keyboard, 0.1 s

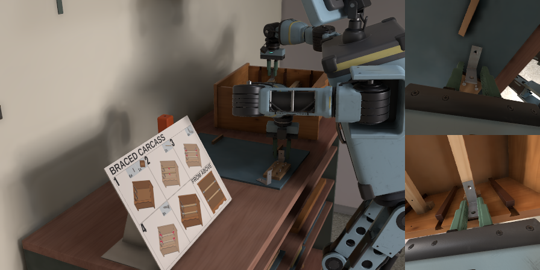R 327 584 2313, 1 100 2, -91 0 41, 19. L 271 712 1614, -1 100 0, 97 1 -24, 33. Base. Camera 750, -1 36 93, 100 2 0

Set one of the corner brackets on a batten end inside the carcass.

R> z14
